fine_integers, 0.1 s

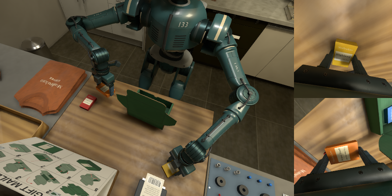R 424 -208 926, 12 -1 -99, 23 97 2, 89. L 607 267 820, 19 -15 -97, 62 79 1, 55. Base. Camera 785 168 1594, -51 -19 -84, -42 91 5
42402,-20786,92574,3509,30028,69,8860,60692,26674,81997,9505,27454,-1106,5484,0,0,0

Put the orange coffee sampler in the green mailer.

38421,-16393,92376,1538,30362,24,8665,60699,26700,82004,9500,27449,-1097,5259,-20,-15,1
